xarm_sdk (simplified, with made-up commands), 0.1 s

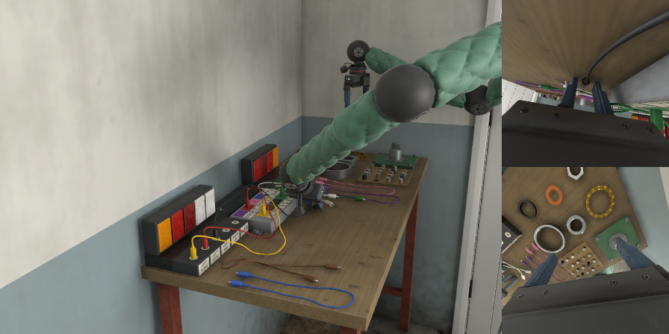R 887 5 256, 0 0 -100, 0 -100 0, 110. L 683 500 17, 20 -68 -71, 96 28 0, 28. Camera -274 1626 604, 71 -64 -30, -67 -74 -3
right.set_servo_cartesian([886.8, 5.0, 255.7, 179.8, 0.1, 0.0])
right.set_gripper_position(850)
left.set_servo_cartesian([682.7, 500.2, 16.7, 179.9, 45.1, 106.2])
left.set_gripper_position(218)

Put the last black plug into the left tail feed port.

right.set_servo_cartesian([887.2, 5.0, 255.5, 179.8, 0.1, 0.0])
left.set_servo_cartesian([683.0, 500.2, 16.5, 180.0, 45.1, 106.3])
left.set_gripper_position(2)
